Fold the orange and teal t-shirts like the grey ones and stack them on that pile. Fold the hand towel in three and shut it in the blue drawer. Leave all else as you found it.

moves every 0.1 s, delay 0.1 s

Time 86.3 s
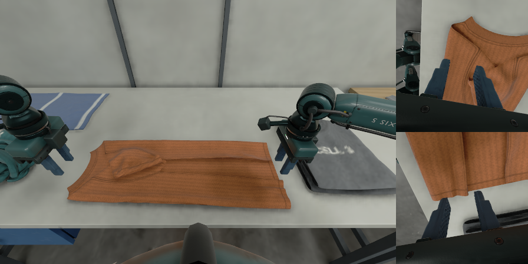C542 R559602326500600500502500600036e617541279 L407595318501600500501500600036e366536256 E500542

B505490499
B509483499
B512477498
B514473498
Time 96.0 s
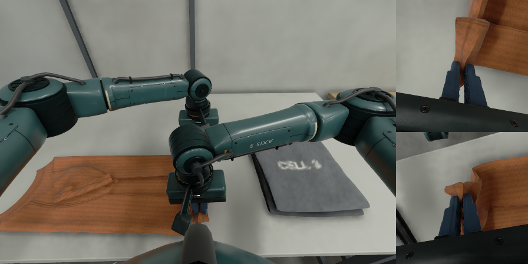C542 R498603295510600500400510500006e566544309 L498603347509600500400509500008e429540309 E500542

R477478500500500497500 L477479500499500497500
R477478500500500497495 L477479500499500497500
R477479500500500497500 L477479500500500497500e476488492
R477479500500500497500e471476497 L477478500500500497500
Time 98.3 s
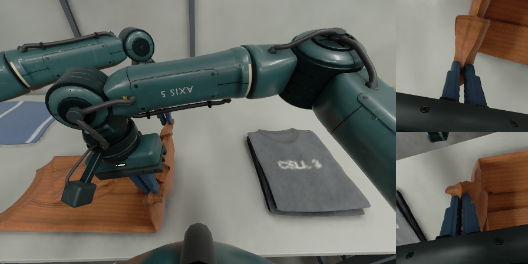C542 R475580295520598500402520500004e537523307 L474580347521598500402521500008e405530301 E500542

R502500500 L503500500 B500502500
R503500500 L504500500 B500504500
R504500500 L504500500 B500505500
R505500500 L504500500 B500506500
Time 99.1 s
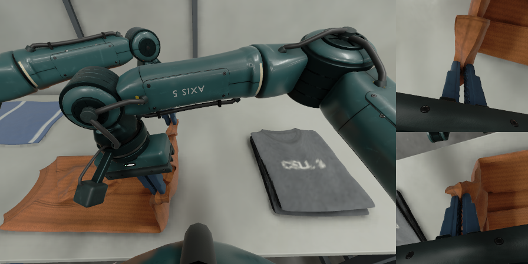C542 R478580295520598500402520500004e541523307 L478580347521598500402521500008e408530302 E500542

R509500500 L509500500 B500510500
R511500500 L511500500 B500511501
R512499500 L512500500 B500512501
R512500500 L512500500 B500512500
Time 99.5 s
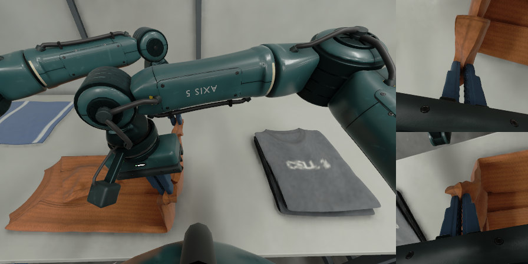C542 R482580295520598500402520500004e545523308 L482580347521598500402521500008e411530304 E500542

R513500500500500499500 L513500500 B500513500
R514500500 L513500500 B500514500
R514500500 L514500500 B500515500
R514500500 L514500500 B500515500
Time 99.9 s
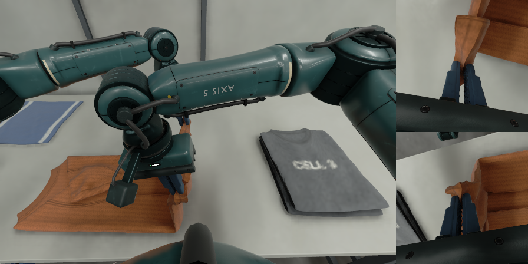C542 R488580295521598500402521500004e550523308 L488580347521598500402521500008e415530305 E500542

R515500500 L515500500 B501515500
R515500500 L516500499 B501515500
R516500500 L516500500 B500516500
R516500499 L516500500 B500517501
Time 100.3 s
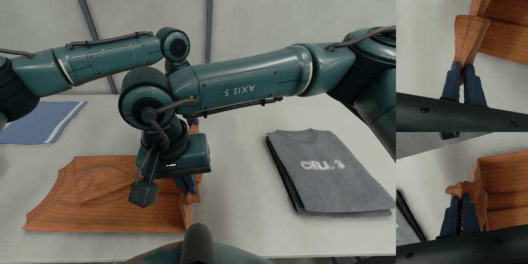C542 R494580295521598500402521500004e556523309 L494580347521598500402521500008e421530307 E500542

R516499499 L516499499 B500517501
R516500500 L517500499 B500517500
R517500500 L517500500e515496502 B500517500
R518500500 L517500500 B500517500
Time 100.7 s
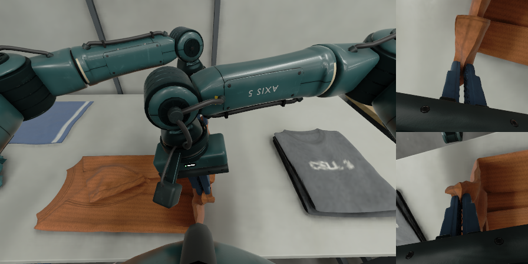C542 R501580295521598500402521500004e564523308 L501580347521598500402521500008e427531308 E500542

R517499500 L517499500501500500500 B500518500
R517500500 L517500500 B500518500
R517500500e518498496 L517500500 B500517500
R517500500e516496495 L517500499 B500517500
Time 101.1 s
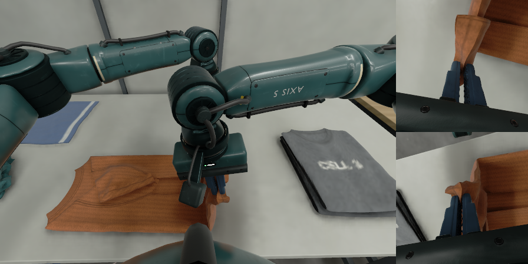C542 R509580295521598500402521500004e571523307 L509580347521598500402521500008e434529309 E500542

R516500500 L517500499 B500517500
R515500500 L516500500 B501517501
R515500500 L515500500 B501516501
R516500500 L516500500 B500516500
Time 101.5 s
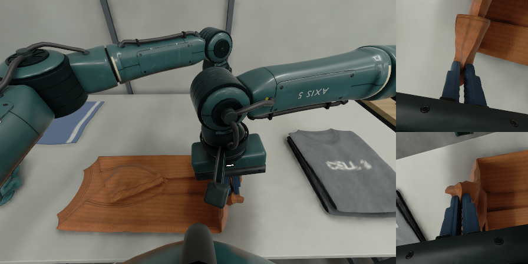C542 R516580295521598500402521500004e579523305 L516580347521598500402521500008e441530310 E500542

R516500499 L515500499 B500515500
R515499499 L515499499 B500515500
R514500500 L514500500 B500515500
R513500501 L513500500 B500514500
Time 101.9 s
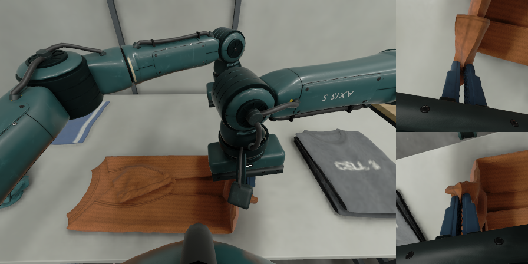C542 R523580294521598500402521500004e586523302 L522580347521598500402521500008e447530309 E500542

R512500500 L512500499 B500513500
R512500500 L513500500 B500512500
R512500500 L512500500 B500512500
R511500500 L511500500 B500511501
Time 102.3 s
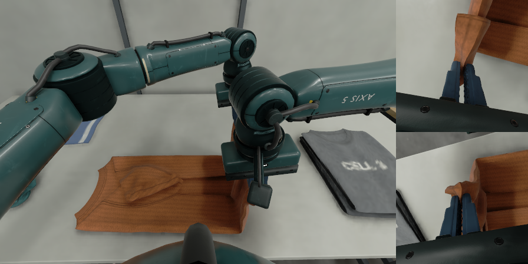C542 R528580294521598500402521500004e591524300 L528580347521598500402521500008e453530309 E500542

R510500500 L510500500 B500510501
R509500500 L509500499 B500509500
R508500499 L508500499 B500509500
R507500499 L507500500 B500508500
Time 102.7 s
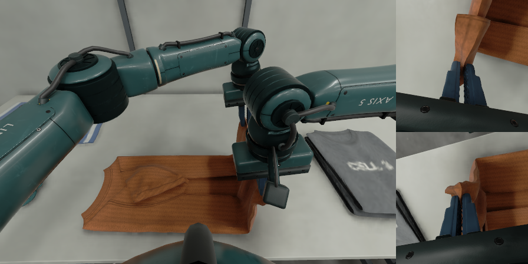C542 R532580294521598500402521500004e596525297 L532580347521598500402521500008e458531308 E500542

R506499500 L506500500 B500507500
R506500500 L506500500 B500505500
R505500500 L504500500 B500504500
R504500500 L503500500 B500504500
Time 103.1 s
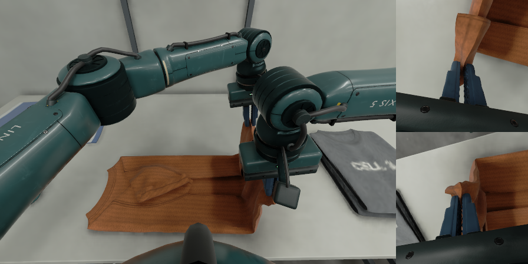C542 R535580294521598500402521500004e599525295 L535580347521598500402521500008e461531307 E500542

L502500500
R501500500 L501500500 B500502500
L501500500
hold
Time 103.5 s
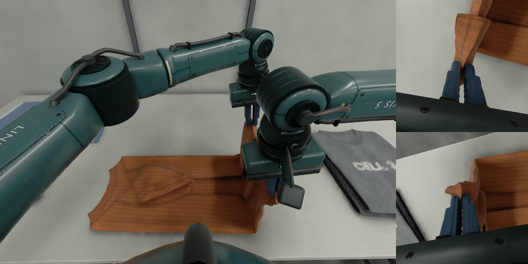C542 R536580294521598500402521500004e600525294 L536580347521598500402521500008e462531306 E500542

hold
hold
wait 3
R490491500500500498500e486488507 L490491500500500498500
R480481500500500496500e471474512 L480482500500500496500
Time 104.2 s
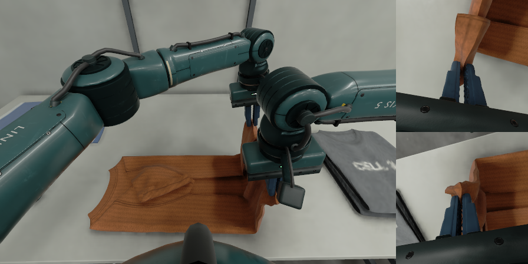C542 R536580294521598500402521500004e600525294 L536580347521598500402521500008e462531306 E500542

R474477500500500495500e466470512 L474477501500500495500
R474477500500501495500e466469508 L475477500500501495500
R476478500500501495500e466470505 L477478500499501496500
R476479500500500495500e467473503 L477479500499501496500
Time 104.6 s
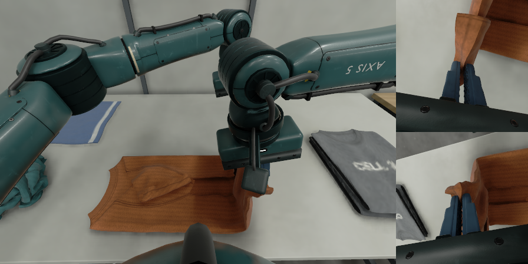C542 R525570294528596500404528501004e586513299 L525570347528596500404528500008e448527309 E500542

R476484500500500496500e467477501 L476484500500500495500
R476489500500500496500e467478499 L476489500500500495500
R476492500500500495500e466483499 L476492501499500496500
R476493500500500495500e466489501 L476494501499500496500
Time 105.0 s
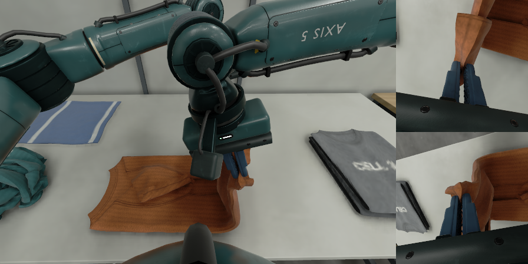C542 R515564294534594500406534500004e572503299 L515563347535594500406535501008e435526309 E500542

R476499500500500496500e466491499 L476500500500500495500
R475506500500500496500e465490497 L475506500500500495500
R475509500500500495500e464496498 L475509500499500495500
R476510501500500495500e465502500 L476509501499501495500
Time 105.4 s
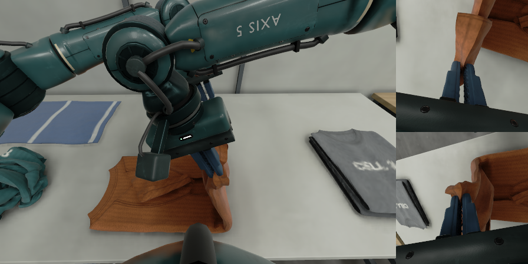C542 R504564294541591500409541501004e557498299 L504564347541591500409541500008e423529307 E500542

R478513501500500496500 L478513501500501496500
R480515500500500497500 L480516501500500497500
R481517500501500498500 L481517500499500497500
R481517500501500497500 L481517500500500497500
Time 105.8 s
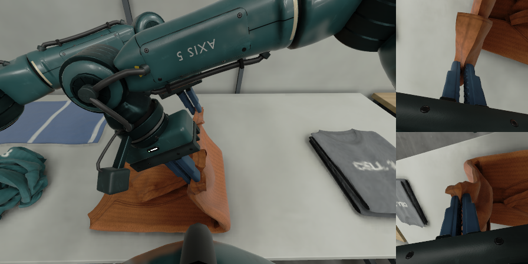C542 R495570294546589499411546501004e543500299 L495570347546589500411546501007e412535305 E500542

R480517500500500497500 L481517500500500497500
R482516500500500498500 L482516500500500497500
R489510500500499499500 L489510500
hold
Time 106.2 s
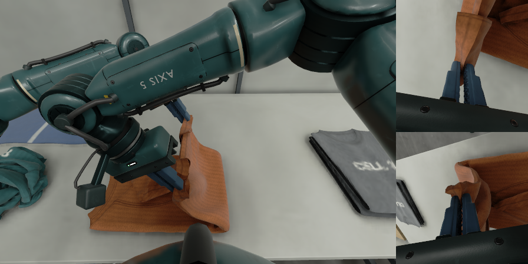C542 R487577295550587500413550501004e532506299 L487577347550587500413550501007e404541301 E500542

R500500500500500500500
hold
hold
hold
L500499500
